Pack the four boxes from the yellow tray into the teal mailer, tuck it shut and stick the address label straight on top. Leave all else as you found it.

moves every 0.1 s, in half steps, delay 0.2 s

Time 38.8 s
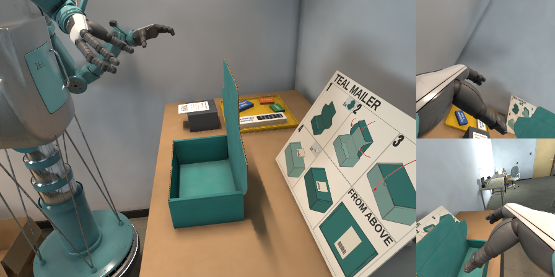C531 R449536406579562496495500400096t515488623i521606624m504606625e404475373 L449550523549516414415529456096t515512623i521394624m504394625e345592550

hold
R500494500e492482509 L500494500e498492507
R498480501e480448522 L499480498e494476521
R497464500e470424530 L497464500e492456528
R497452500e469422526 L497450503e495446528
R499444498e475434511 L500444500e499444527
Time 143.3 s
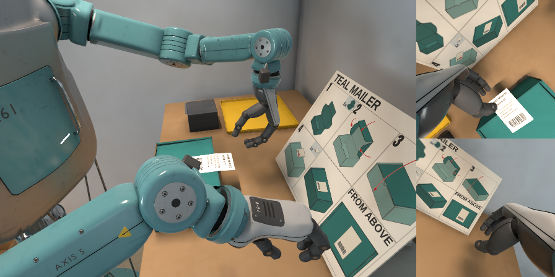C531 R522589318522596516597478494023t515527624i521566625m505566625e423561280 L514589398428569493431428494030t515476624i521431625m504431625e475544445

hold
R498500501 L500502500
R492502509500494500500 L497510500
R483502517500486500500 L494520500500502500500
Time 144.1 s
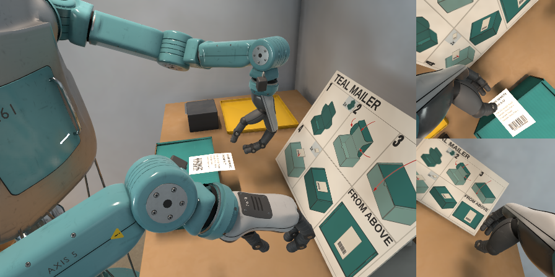C531 R518590323520596519597478506023t515527624i521566625m505566625e421562279 L513595398428569494431428495030t515476624i521431625m504431625e474546445

R454506551501464502500 L480528498
R453506553501464502500 L479524500
R453504553501464502500 L480520498
R453504550500464500500 L486516499
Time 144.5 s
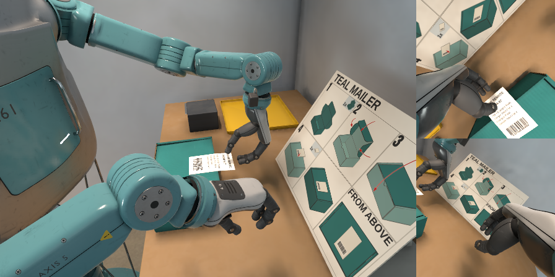C531 R508591334515596523592478532023t515527624i521566625m505566625e418562276 L509602398428569495431428496030t515476624i521431625m504431625e472550447

R455506549500464500500 L492508499
R454506551501462502500
R456504553501462502500
R454504551500464500500
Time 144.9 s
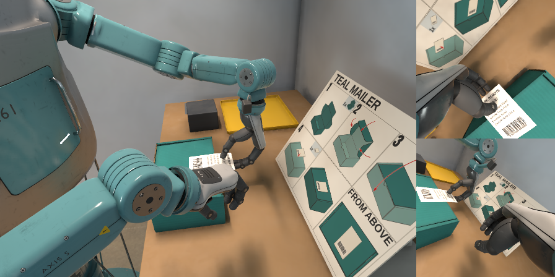C531 R497592345508596526580478555023t515527624i521566625m505566625e418562275 L506605397428569495431428496030t515476624i521431625m504431625e470552449

R454506551500464500500
R453506553500464503500
R454504554500464503500
R453506553501464502500
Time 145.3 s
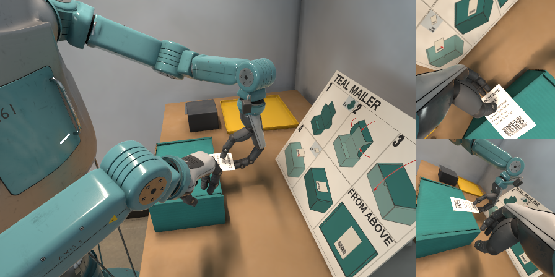C531 R487593357501596527562478575023t515527624i521566625m505566625e419562277 L506605397428569495431428496030t515476624i521431625m504431625e470552449

R454506551500464500500
R454506551500464500500
R457508552500464500500
R459514548500468500500
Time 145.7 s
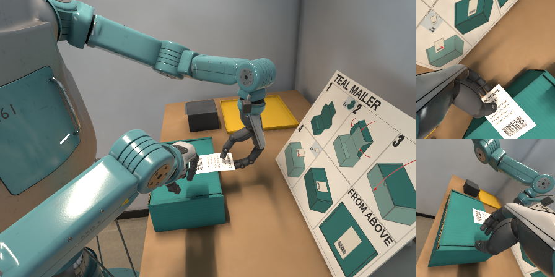C531 R477595368493596526540479589023t515527624i521566625m505566625e423563282 L506604397428569495431428496030t515476624i521431625m504431625e470552449

R473524530500478500500
R488534513
R498532504501498502500
R500528500
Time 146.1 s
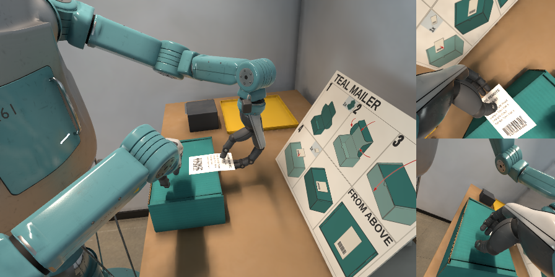C531 R469599376488596524522479595023t515527624i521566625m505566625e425564288 L506604397428569495431428496030t515476624i521431625m504431625e470552449

R500516500
hold
R498510501 L501502502
Rt500499501
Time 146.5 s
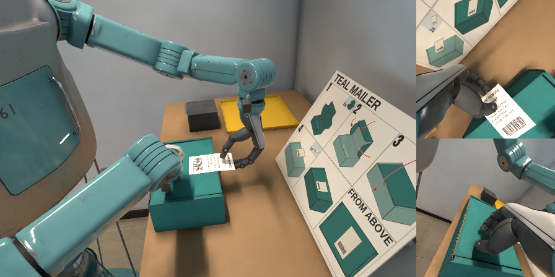C531 R470602376488596525521478595022t515528624i521566625m505566625e424566289 L506604397428569495431428496030t515476624i521431625m504431625e470552449

Lt500498500i500502500m500503500
Lt500495500i500504500m500505500
L503498500m500505500
Li500504500m500505500
Lt500497500i500504500m500505500
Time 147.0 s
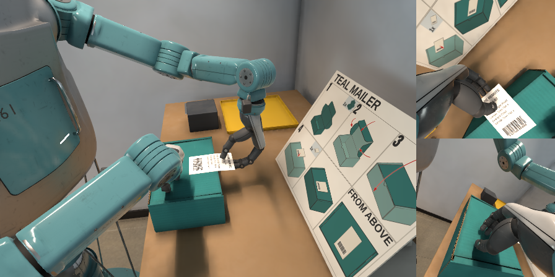C531 R470602376488596524521479595022t515529624i521566625m505566625e425565289 L506605397428569495431428496026t516474624i521432625m504433625e470552449

Rt499498501 Lt500497500i500504500m500505500
Li500504500m500505500
Lt499497500i500504500m500505500
Lt499497500i500504500m500505500
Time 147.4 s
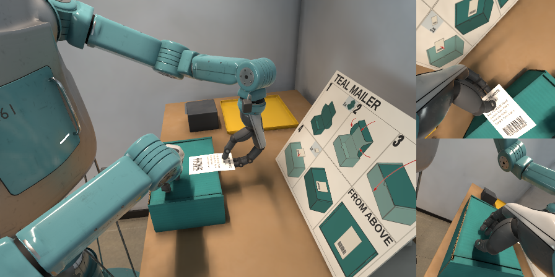C531 R470602376488596524521479595022t515529624i521566625m505566625e425565289 L506604397428569495431428496016t516470624i521437625m504439625e470552448

Lt500496500i500504500m500505500
Lt500496500i500505500m500505500
L501498502t500496500i500505500m500505500
Rt499497500 L501496502t500496500i500505500m500503500
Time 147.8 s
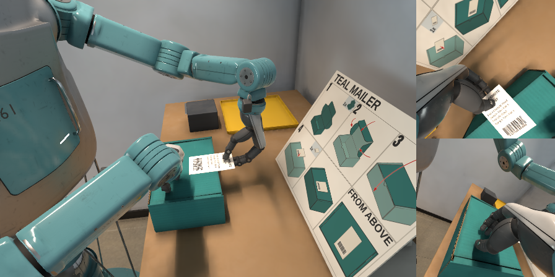C531 R470602376488596524521479595022t515528625i521566625m505566625e425565289 L506604397428569495431428496007t515466624i521442625m504445626e470552448

L500494500t500501500i500504500m500501499
L498492501t500495498i500503498m500502498
L497486500t501489496i499505497m500504497
L496478498500498497500t502485494i499507496m501505497
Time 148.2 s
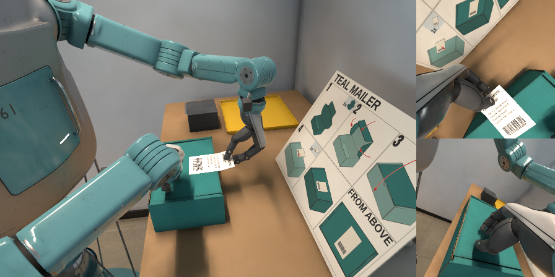C531 R470602376488596524521479595022t515528624i521566625m505566625e425565289 L506603397428569495431428496001t515464625i521447626m504448626e471552449

L493470498500498494500t501487495
Rt499497501 L489466499500500494500
L485464497500500494500t501489496m500505498
L485462497500500494500e502482521
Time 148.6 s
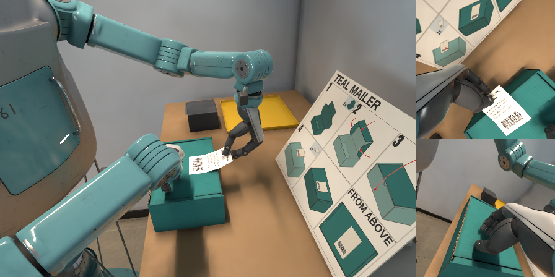C531 R470602376488596524521479595023t515528624i521566625m505566625e425565289 L505599397430571495429430495000t515461623i520449624m505449624e470551451

L485458497500500494500e508470525
L487454500500500494500e511464525
Rt502495502 L490448501500500494500e511462522
Rt502494502 L487450497499500496500e510460518
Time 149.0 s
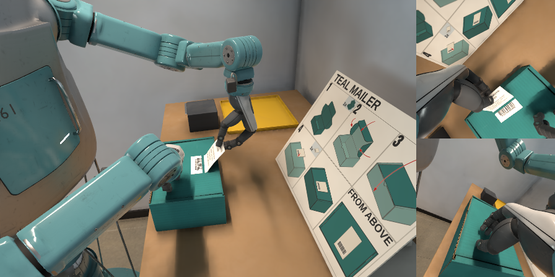C531 R470602377488596525521478595020t513530624i521566625m505566625e425566289 L501592397433574496426433495000t515461623i520449624m504449625e471548455

Rt503493502 L477454498e507462518
L466460500500498500500e504466520
Rt503492501 L452476499e499476524
Rt504491501 L445490499501498502500e495488522
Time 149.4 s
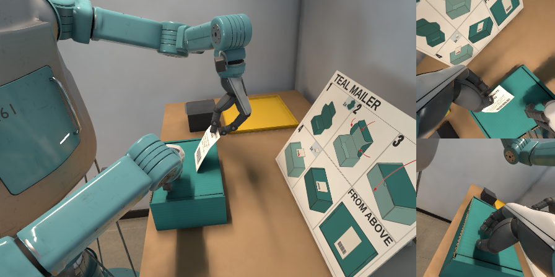C531 R470602377488596525521478595020t513531624i521566625m505566625e425565289 L498581397436577495423436495000t515460623i520449624m504450625e473540460

L450496500e494490521
Rt504491502 L465498498e497486515
Rt504490502 L483500499e499488508
L494500500
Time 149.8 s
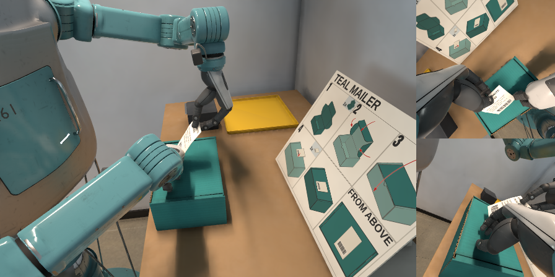C531 R470602377488596525521478595020t514530624i521566625m505566625e425566289 L487578397436577495423436493000t515460623i520449624m504450625e472536465

Rt504490502
L500500500
Rt504489502
hold
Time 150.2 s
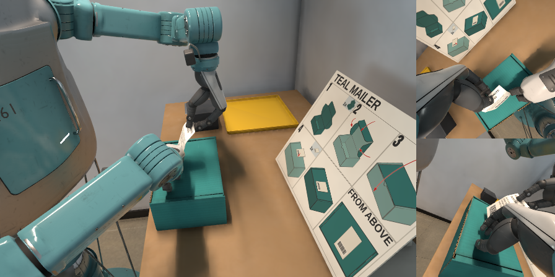C531 R470602377488596525521478595021t515529624i521566625m505566625e425565289 L485577397436577495424436493000t515460623i520449624m504450625e472535466

hold
L499500498
hold
Rt504489501
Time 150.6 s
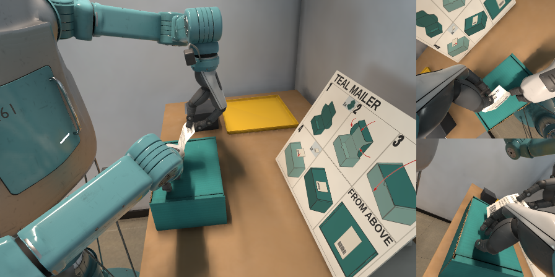C531 R470602377488596525521478595022t515529624i521566625m505566625e425565290 L485577397436577495424436494000t515460623i520449624m504450625e472535466

hold
hold
R495500497 L502500499
R496486495t502490502
R505470488500502500500 L497502500498500504500
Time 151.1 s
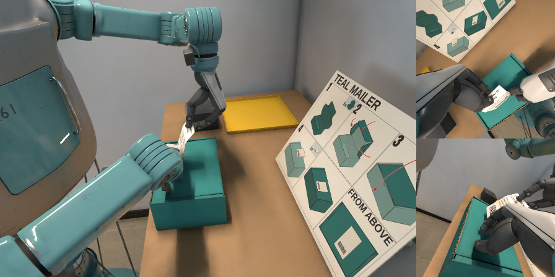C531 R470602377488596525521478595023t516528624i521566625m505566625e425565290 L485577396436577495424436494000t515460623i520449624m504450625e472535466

R512458480500504500500t498504500 L492508499495502509500
R512464477500504500500t497509499 L486514499492506515500
R509478479500504500500 L482518500491510518500
R505490488t498506499 L484516500493508516500
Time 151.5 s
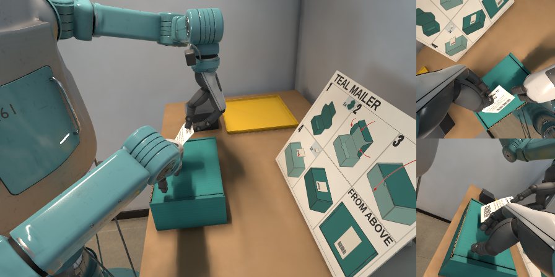C531 R470598375488596524522479595033t518518626i521566625m505566625e425563287 L484578396434575494425434494000t515460623i520449624m504450625e472535466

L489512499495504512500
L494504500497502505500
hold
L500500500
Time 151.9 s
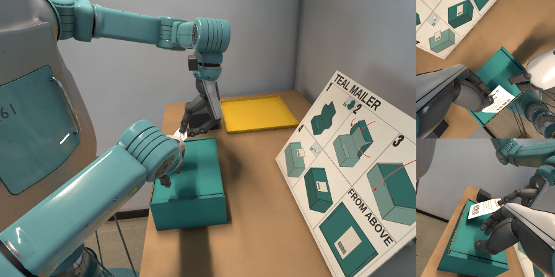C531 R472593371488596525524479595023t515527625i521566625m505566625e425562285 L480581396425566494434425503000t515460623i520449624m504450625e471538466

hold
L500502500
L506510500
L511518501
L514522501
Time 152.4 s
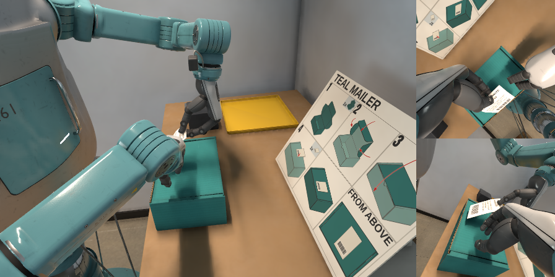C531 R472594371488596525524479595023t515528625i521566625m505566625e425562285 L480581396425565494434425503000t515460623i520449624m504450625e470538467

L511524501
L511526501
L513526500
L516528500
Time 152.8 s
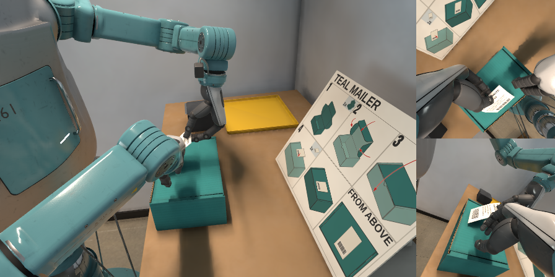C531 R472594371488596525524479595023t515528625i521566625m505566625e425562285 L483585396424565494435424503000t515460623i520449624m504450625e470540466

L517530501
L517530501
L514528501
L511528501
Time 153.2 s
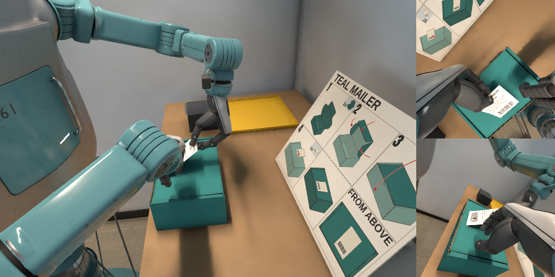C531 R472594371488596525524479595023t515528625i521566625m505566625e425562285 L486591396424565494435424503000t515460623i520449624m504450625e470542464

L510528499
L507526499
L506522500
L503512500
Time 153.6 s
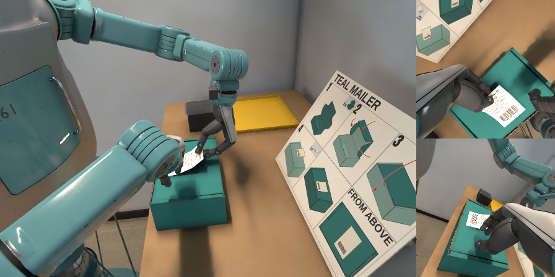C531 R472594371488596525524479595023t515528625i521566625m505566625e425562285 L489597396424565494435424503000t515460623i520449624m504450625e470544462

hold
hold
R501500510
R500502521
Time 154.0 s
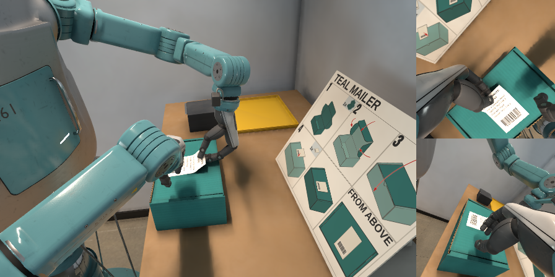C531 R472594371488596525524479595023t515528625i521566625m505566625e425562285 L489600396425565494434425503000t515460623i520449624m504450625e470545462

R498504541e516498523
R496504558
R495504569
R495506575
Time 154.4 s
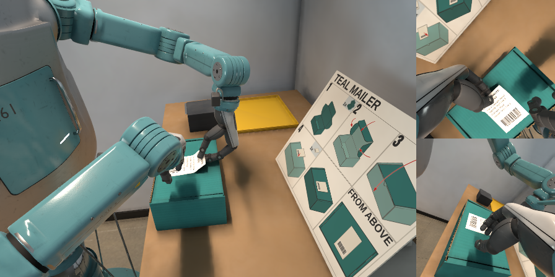C531 R472594376488596525524479595023t515528625i521566625m505566625e427562288 L489600396425565494434425503000t515460623i520449624m504450625e470545462

R495506578
R495508572
R495518554
R497528534
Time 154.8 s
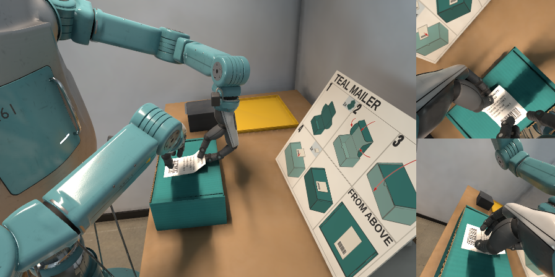C531 R471595392488596524524479595023t515528625i521566625m505566625e432563299 L489600396425565494434425503000t515460623i520449624m504450625e470545462

R499528514
R500524503
R497522497
R496520495
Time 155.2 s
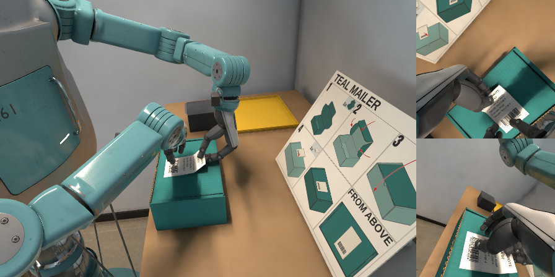C531 R470600400488596525524479595023t515528625i521566625m505566625e432565306 L489600396425565494434425503000t515460623i520449624m504450625e470545462

R495520494t500499500
R496522495
Rt500496501
Rt500494502
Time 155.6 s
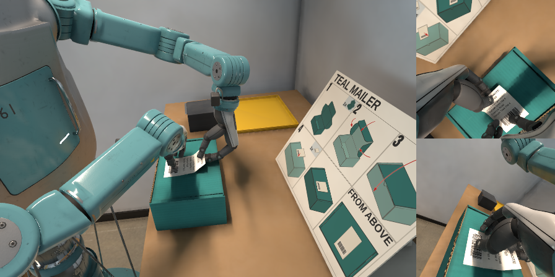C531 R470602399489596525524478595019t515531623i521566625m505566625e431566306 L489600396425566494434425503000t515460623i520449624m504450625e470545462

Rt500493502
R497516500t500492502
R500502503t500491502 Lt500490497
R505488506
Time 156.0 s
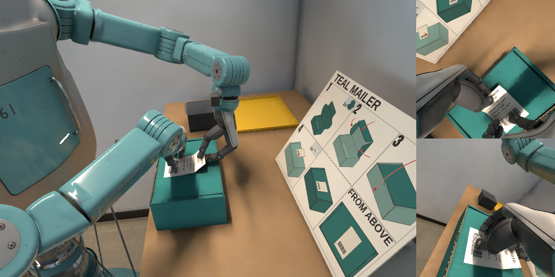C531 R470602399489596525524478595018t515532623i521566625m505566625e431566306 L489600396425566494434425503000t515460623i520449624m504450625e470545462

R519478507t500491502
R532478504t500498501
R538492502t500503500 L500502500
R537508503t500504499
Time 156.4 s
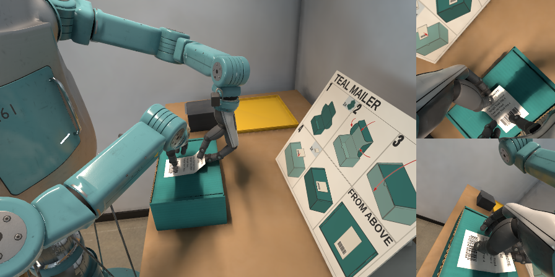C531 R473599400488596525524479595027t515523625i521566625m505566625e432564307 L489600396425565494434425503000t515460623i520449624m504450625e470545462

R523516502 L500502500
R508516501500500500500t500502499 L498502501
R500518497
R496518495
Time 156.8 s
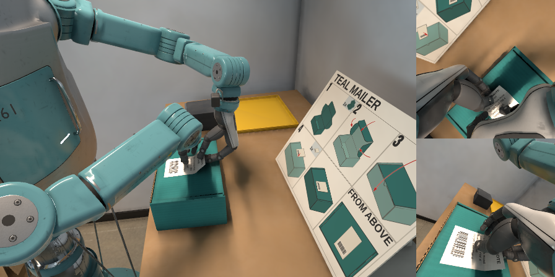C531 R479601401488596525524479595023t515527624i521566625m505566625e435562311 L489601396425565494434425503000t515460623i520449624m504450625e470545462

R495520494 L500502500
R493524495t500500501
Rt500503500i500497499m500498499 Lt500489496m500505498
Rt500506499i499494499m500497499
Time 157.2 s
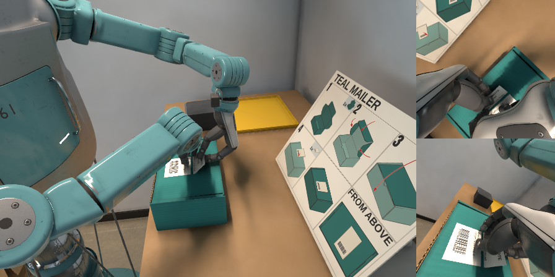C531 R479602400489596525524478595019t516531623i521566625m505566625e434563311 L489601396425566494434425503000t515460623i520449624m504450625e470545462

Rt500495502i500500501m500501500
Rt500492502
Rt499488504
R497518500t499486503
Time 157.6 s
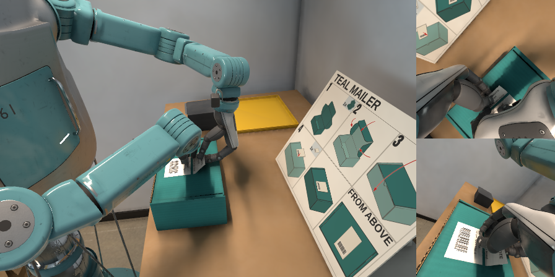C531 R478603399489596525524479595012t516537622i521563625m505564625e434563310 L489601396425566494434425503000t515460623i520449624m504450625e470545462

Rt499485503 Lt500492497i500505498m500503498
R496522495t499484503 Lt500497499i500502499m500501499
R495526494t499483503 L500498500t500501500i500499500m500499500
R494528492t499482504 Lt500501500i500498500m500499500
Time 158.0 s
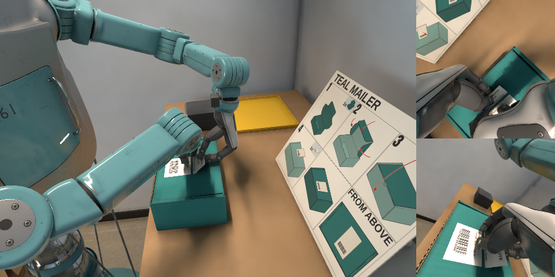C531 R478602400489596525524478595016t515534622i521565626m505566625e434563311 L489601396425566494434425503000t515461623i520449624m503450625e470545462

R492530491t499481504 L501496502t500502500i500498500m500498500
Rt500479504 L501496502t500502500i500497500m500498500
Rt500476504 L503496500t500505500i500494500m500494500
Rt500474504 Lt500504501i500493501m500490500
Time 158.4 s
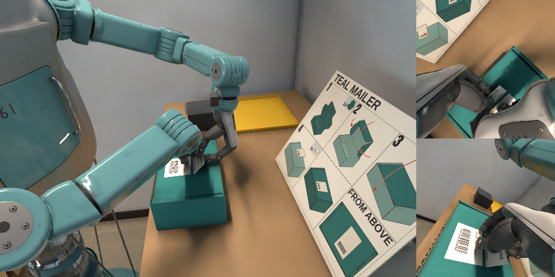C531 R478603399489596526524478594014t515536622i521565626m505566625e433563310 L489600396425565494434425503000t515462623i520447624m503447625e470545462

Rt501472504 Li500492501m501490499
Rt501471504 Li501495501m501491500
R496530493t501469504 Li501499501m501491501
Rt502468503
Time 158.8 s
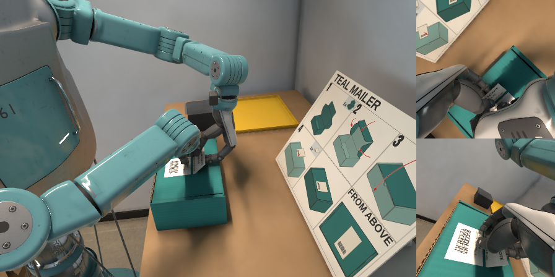C531 R478602400489596526524477594015t514535622i521565626m505566625e433563310 L488600397425565494434425503011t515467624i520439625m504442624e470545462

Rt502467503 L507502499m501491502
Rt503467502
Rt503466502 L509502498m500491503
Rt503465502 L512502498m500491503
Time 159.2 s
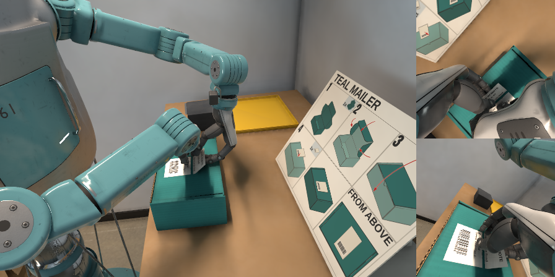C531 R478602400489596526524477594017t514534623i521565626m505566625e434563310 L488599397425566494434425503012t515467624i521439626m505441623e470545462

Rt503464502 L513504500
Rt503463501 L513504500m499491503
Rt504463501 L513504500
Rt504463501 L516504500m499490503
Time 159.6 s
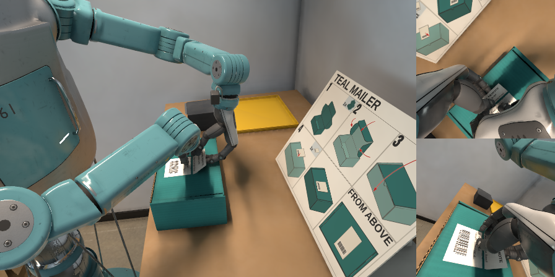C531 R478602400490596526524477594018t514533623i521565626m505566625e434563311 L489599397425565494434425503012t515467624i521439626m505440624e470545462

L516504500
L514504501
L510504499
L508504501m499490503
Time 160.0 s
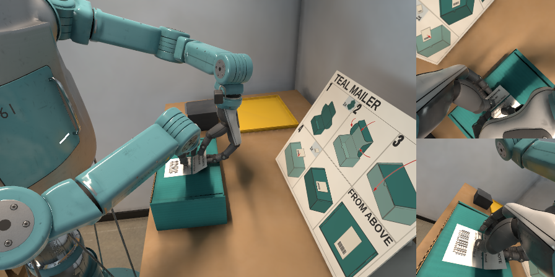C531 R478602400489596526524477594021t516529624i521565626m505566625e434563311 L491599397425566494434425503012t515467624i521439626m504440625e470545461

L508506501
L511506501
Rt502466500 L511506501
L510506502m500490503
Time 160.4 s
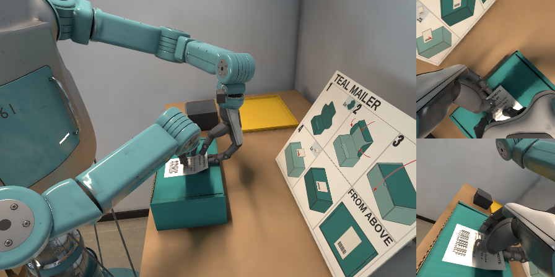C531 R478602400489596526524477594021t516529624i521565626m505566625e434563311 L492599396425566494434425503012t515467624i521439626m504440625e471544460

L508506501
Rt501468501 L507506499m500491502
Rt501469502 L507506499
Rt501470502 L508504501m500493501
